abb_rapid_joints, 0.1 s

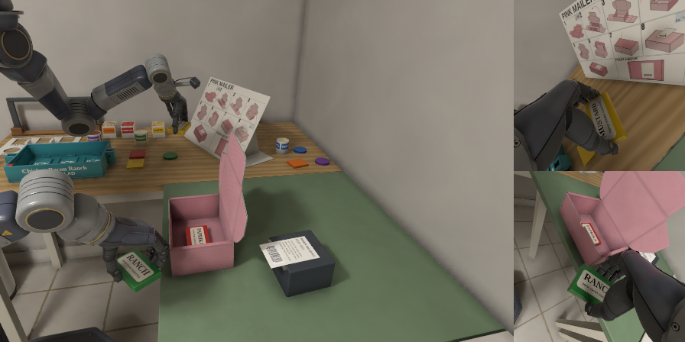R joints -30 -16 32 125 28 -79 -31, 343 -163 96, 1 0 -100, 83 56 0, 53, tips 16 12 125, 21 80 125, 3 80 125, -12 80 121, -27 77 110. L joints 59 42 -57 98 1 -106 65, 465 424 177, 1 0 -100, -35 -94 0, 92, tips 15 6 124, 21 -101 126, 4 -100 126, -12 -100 122, -27 -96 106. Torso joints 620. Base. Camera 429 -674 554, 25 85 -45, 96 -26 4
T_ROB_R: MoveAbsJ [-29.6,-16.5,31.9,125.0,28.0,-78.6,-30.5], vmax, fine, tool0;
T_ROB_R: g_MoveTo 52.9;
T_ROB_R: Set_thumb [15.5,12.0,124.5];
T_ROB_R: Set_index [20.7,80.2,125.2];
T_ROB_R: Set_middle [3.4,79.6,125.4];
T_ROB_R: Set_ring [-12.3,79.6,121.3];
T_ROB_R: Set_little [-27.3,76.9,109.5];
T_ROB_L: MoveAbsJ [59.4,41.5,-57.2,98.4,0.9,-106.0,65.3], vmax, fine, tool0;
T_ROB_L: g_MoveTo 91.7;
T_ROB_L: Set_thumb [15.1,6.1,124.0];
T_ROB_L: Set_index [20.6,-101.1,125.6];
T_ROB_L: Set_middle [4.0,-100.0,125.6];
T_ROB_L: Set_ring [-12.2,-99.6,122.4];
T_ROB_L: Set_little [-27.4,-96.4,106.4];
Set_torso [620.0];
Set_base [0.0,0.0,0.0];

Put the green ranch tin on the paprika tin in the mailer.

T_ROB_R: MoveAbsJ [-29.5,-16.8,31.9,125.2,28.1,-78.6,-30.5], vmax, fine, tool0;
T_ROB_R: g_MoveTo 38.1;
T_ROB_R: Set_thumb [14.4,31.1,121.7];
T_ROB_R: Set_index [20.6,72.7,124.8];
T_ROB_R: Set_middle [3.7,70.9,123.6];
T_ROB_R: Set_ring [-12.7,77.1,121.7];
T_ROB_R: Set_little [-27.3,76.7,109.6];
T_ROB_L: MoveAbsJ [59.5,41.5,-57.3,98.7,0.9,-106.2,65.3], vmax, fine, tool0;
T_ROB_L: g_MoveTo 76.7;
T_ROB_L: Set_thumb [16.1,-13.9,125.9];
T_ROB_L: Set_index [20.1,-92.4,127.6];
T_ROB_L: Set_middle [4.1,-97.6,125.7];
T_ROB_L: Set_ring [-11.5,-97.6,122.2];
T_ROB_L: Set_little [-28.4,-98.6,105.3];
Set_base [2.1,0.3,-0.2];
